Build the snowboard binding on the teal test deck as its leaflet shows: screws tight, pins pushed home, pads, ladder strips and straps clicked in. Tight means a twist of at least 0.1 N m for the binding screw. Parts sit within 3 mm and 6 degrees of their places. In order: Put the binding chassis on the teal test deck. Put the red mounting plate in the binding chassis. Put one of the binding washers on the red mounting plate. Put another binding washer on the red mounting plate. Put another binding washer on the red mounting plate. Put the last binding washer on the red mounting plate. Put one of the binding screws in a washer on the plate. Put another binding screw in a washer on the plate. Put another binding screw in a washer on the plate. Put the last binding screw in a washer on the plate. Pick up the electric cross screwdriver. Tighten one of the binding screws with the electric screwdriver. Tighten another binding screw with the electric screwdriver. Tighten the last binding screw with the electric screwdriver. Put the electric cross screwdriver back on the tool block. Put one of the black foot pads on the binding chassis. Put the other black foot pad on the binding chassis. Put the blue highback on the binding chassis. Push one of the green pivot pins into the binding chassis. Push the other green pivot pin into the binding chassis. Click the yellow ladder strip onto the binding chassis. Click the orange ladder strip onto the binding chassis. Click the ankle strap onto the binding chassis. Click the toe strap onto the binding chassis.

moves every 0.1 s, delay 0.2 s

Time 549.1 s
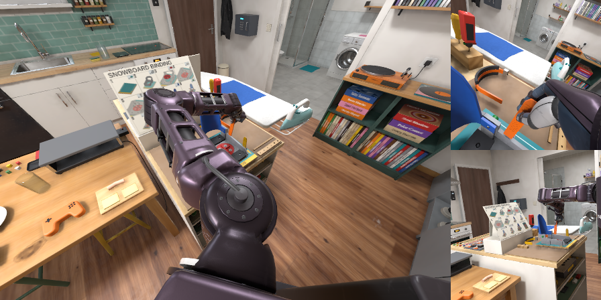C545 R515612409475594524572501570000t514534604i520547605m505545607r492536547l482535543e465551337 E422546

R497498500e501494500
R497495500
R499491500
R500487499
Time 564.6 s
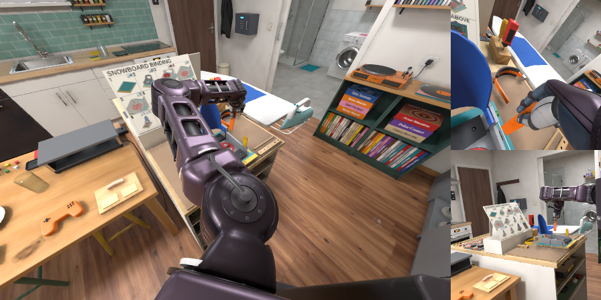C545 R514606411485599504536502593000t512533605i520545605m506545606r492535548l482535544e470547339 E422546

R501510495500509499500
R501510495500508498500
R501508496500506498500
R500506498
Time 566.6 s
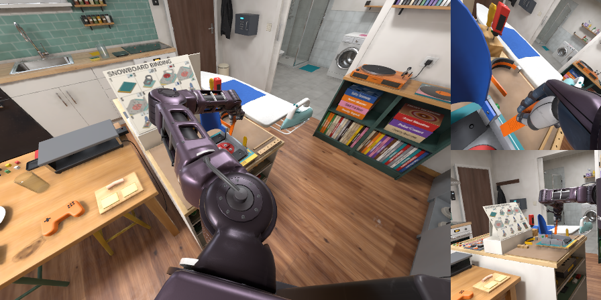C545 R514614410489599506549500587000t514534604i519545605m505543606r492536547l482535543e467552338 E422546

R498498500e502494501
R498495500e502492501
R499491499e500496500
R501487499t498506498i499496498m500496498e501495500
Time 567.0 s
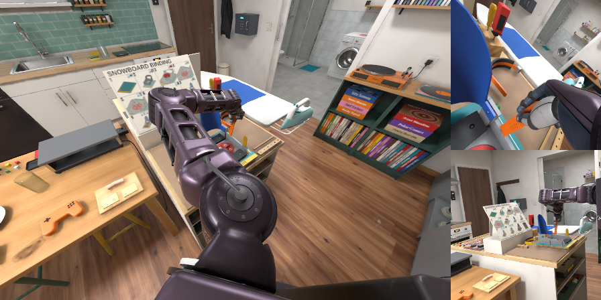C545 R514614409489599506549501587000t513534604i520545605m505543606r492536547l482535543e467551338 E422546

R501486499e502495501
R502487499l500500501
R502489500
R501493500
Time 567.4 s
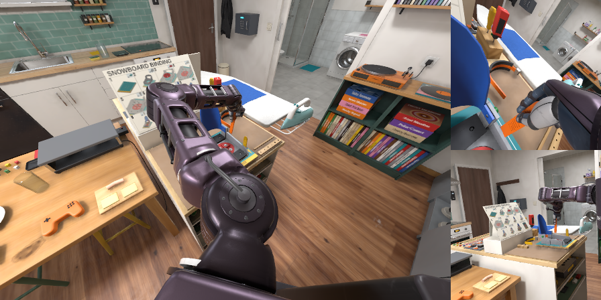C545 R514609409488599505549501587000t513533605i520544605m505543606r492536547l482535543e467548337 E422546

hold
hold
hold
R498501498501496498500
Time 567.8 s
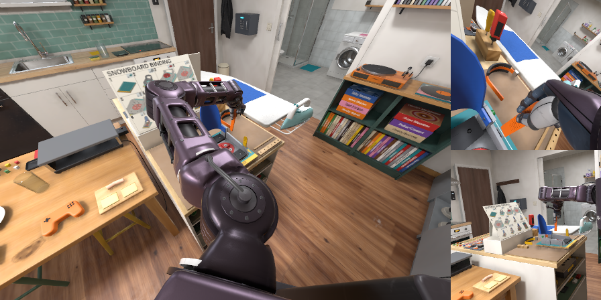C545 R515606410488599505549501587000t513533605i520544605m505543606r492536547l481535544e467547337 E422546

R497502498503493496500
R497503498504491494500
R497504498504491494500
R497505498503493495500
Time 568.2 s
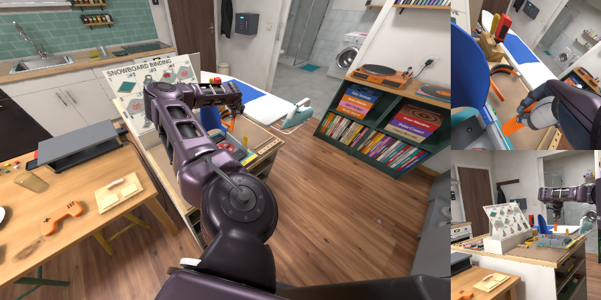C545 R514607410492599507543497590000t513533605i520544605m505543606r492536547l481535544e466548336 E422546

R498506498503495497500
R499508498
R499508498
hold
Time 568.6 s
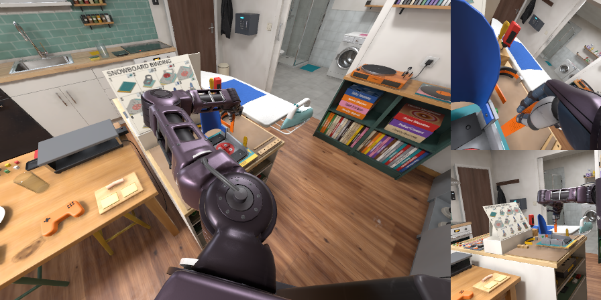C545 R513610409497599511533490594000t513533605i520544605m505543606r492536547l481535544e464552335 E422546

R500501499
hold
R500499499500500499500
hold
R500499498500500500500
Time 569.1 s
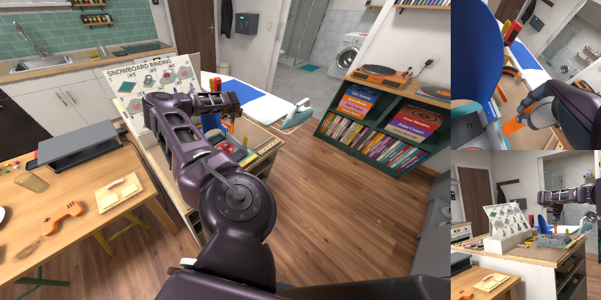C545 R513612409497599511533490594000t513533605i520544605m505543606r492536547l481535544e464553335 E422546

hold
R500500499t498508498i499497499r499499501
R500504499500501500500
R500507498
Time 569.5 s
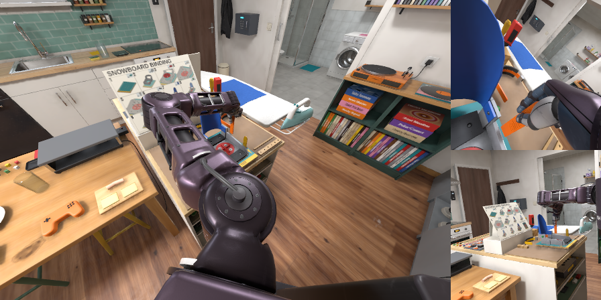C545 R513612409498599511533490594000t513533605i520544605m505543606r492536547l481535544e464553335 E422546

R500507498
R500506498
R499503498
R499501498
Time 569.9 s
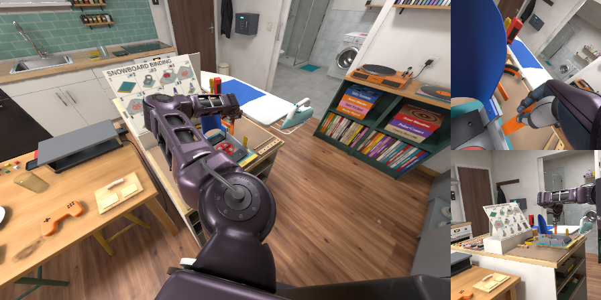C545 R513614409498599511534490593000t513534605i520545605m505544606r491535548l481535544e464555335 E422546

R499500497
R499500497
R499501498
R500503499
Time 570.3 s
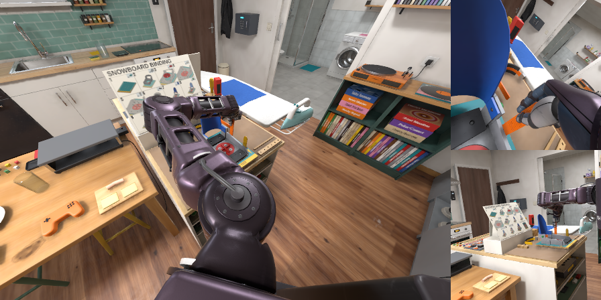C545 R513616409498599511534490593000t513534605i520545605m505544606r491535548l481535544e463555335 E422546

R500504499
R500505499
hold
hold
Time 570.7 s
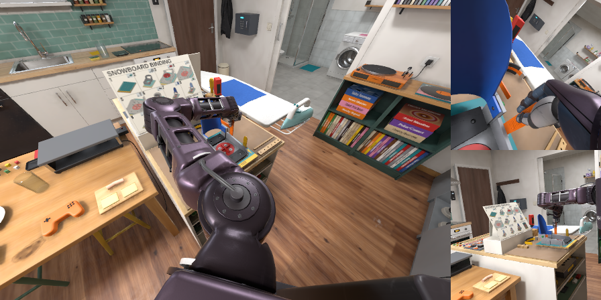C545 R513617409498599511534490593000t513534605i520545605m505544606r491535548l481535544e464556335 E422546

hold
R501501499
R501504499
R501505499
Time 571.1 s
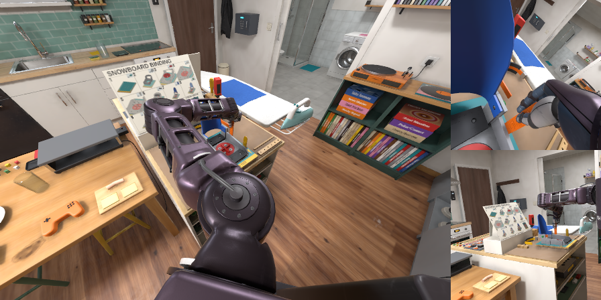C545 R513618409498599511534490593000t513534605i520545605m505544606r491535548l481535544e464557335 E422546

R500505499
R500505499
R500505499
R501504499
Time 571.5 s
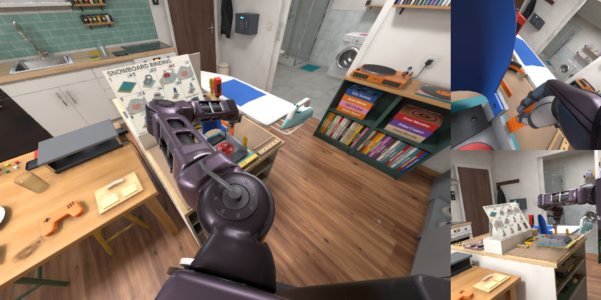C545 R513620409498599511534490593000t513534605i520545605m505544606r491535548l481535544e464558335 E422546

R501504499
hold
Rt497508496m500496498
hold
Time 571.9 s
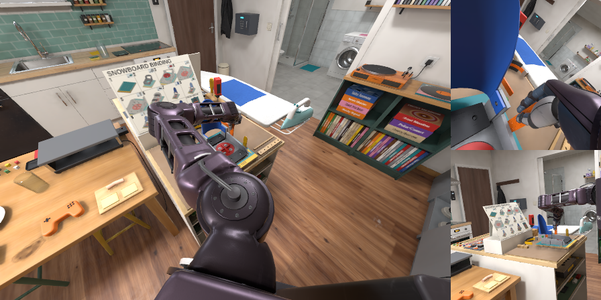C545 R513622409498599511534490593000t513534605i520545605m505544606r491535548l481535544e465560335 E422546

hold
Rt498507498l501499500
Rt498506498i499497499m499497499
Rt499505498i499498499r500500501l501499501
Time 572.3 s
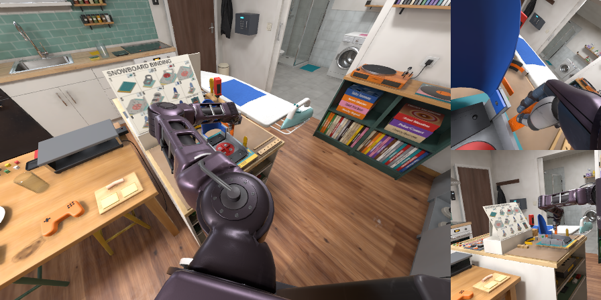C545 R513622409498599511534490593000t513533604i520545605m506544606r491535548l481535544e465560335 E422546

Rt499505498
R500500499r500500502
Rl500500501
hold
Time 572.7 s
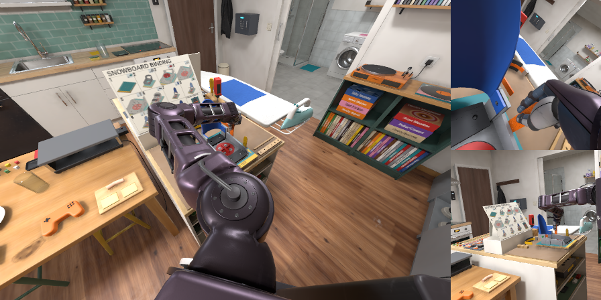C545 R513622409498599511534490593000t513533604i519545605m505544606r491535549l482534545e465560335 E422546

hold
Rt499502499i500499499m500498499
Rt500499500i500499500m500499500
Rt500498500i500502500m500502500
Rt500496500i500504500m500505500
Rt499490500i501511500m500515499r500499501l500500501
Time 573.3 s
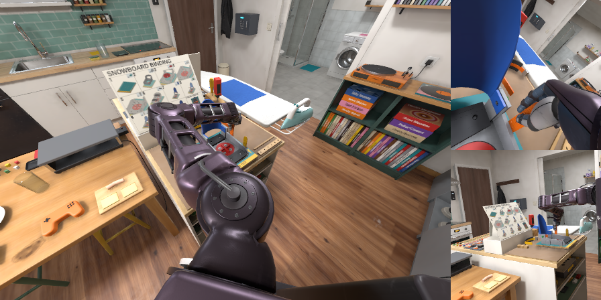C545 R513623409498599511534490593000t513532604i519546605m505544606r491535550l482534546e465560335 E422546

Rt500488500i500515500m500515499r500500502l501499502
Rt500492500i500509500m500510499l501499502
Rt500496500r500500502l501499502
Rl500499502
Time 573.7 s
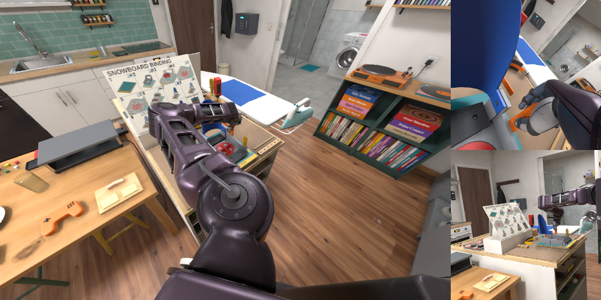C545 R513623409498599511534490593019t512524605i520555605m505556605r491535551l482534546e465560335 E422546

Rr500500502
hold
Rl500500501
Ri500500501r500500501
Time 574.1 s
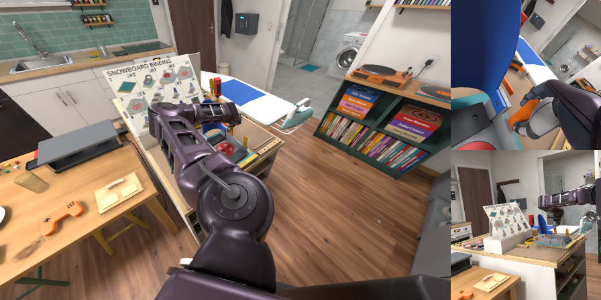C545 R513623409498599511534490593027t513520605i520559605m505559605r491535553l482532549e465560335 E422546

hold
Rr500499501
R500498498500503501500i500499500
R500496498500507503500
R501494498501511505500e502484502
R502492497501514506500e502482503
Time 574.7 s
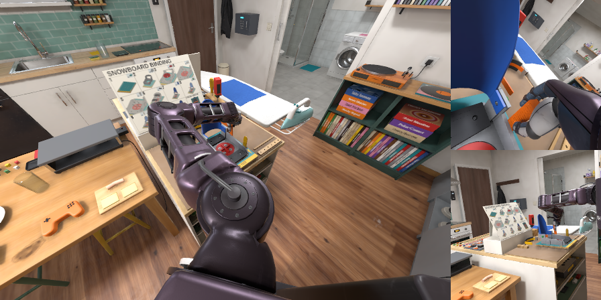C545 R513622409496599511539491592027t513520605i520559606m505559605r491534555l482532550e464558335 E422546

R502492497501515507500e503483502
R501492497501515507500e503485502
R501492497501515507500e504483502
R502493497501515507500e505483502
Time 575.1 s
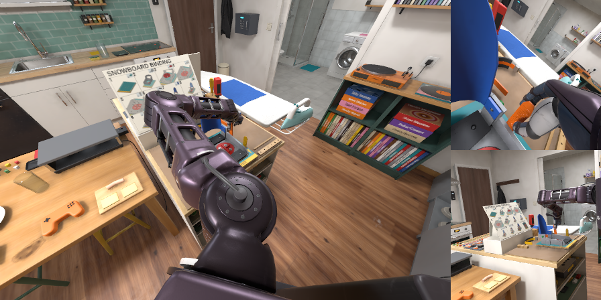C545 R513620408490599514556494583026t513520605i520558606m505559605r491534555l482532550e465553336 E422546

R502493497501514506500e506483502
R501493497501513505500
R501495497501509504500
hold
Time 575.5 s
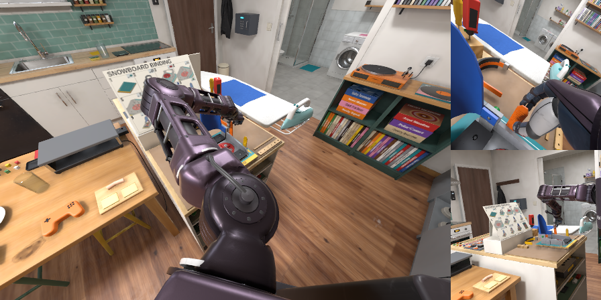C545 R514617408484597518572499569026t513520605i520558606m505559605r491534555l482532550e466545336 E422546

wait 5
R500500498
hold
R500499498
hold
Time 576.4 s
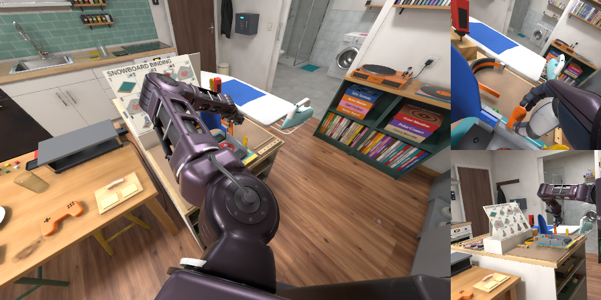C545 R514616407483596520576500565026t513520605i520558606m505559605r491534555l482532550e467543336 E422546

R500499499
R498498501500501500500
R497497502
hold
R499499499500500499500
hold
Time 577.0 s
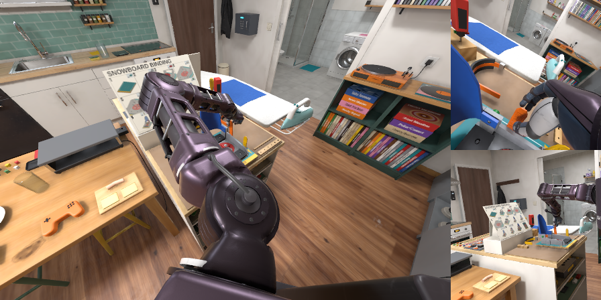C545 R513615408483597520577500564026t513520605i520558606m505559605r491534555l482532550e467542336 E422546

Rt500505500i500494500m500496500
hold
Rt500505500i500494500m500496500
Rt500505500i500494500m500495500
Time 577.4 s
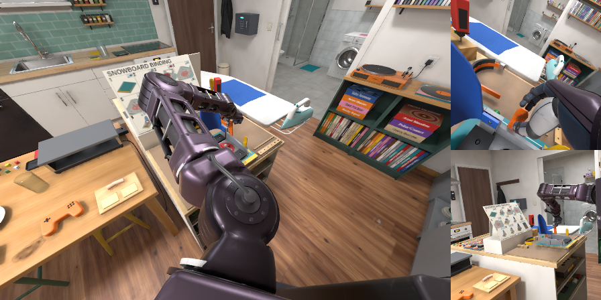C545 R513615408484597520577500564025t513521605i520557606m505558605r491534555l482532550e466543336 E422546

Rt500504500i500494500
Rt500505500i500494500m500495500
Rt500505500i500493500m500495500
Rt500505500i500494499m500495500
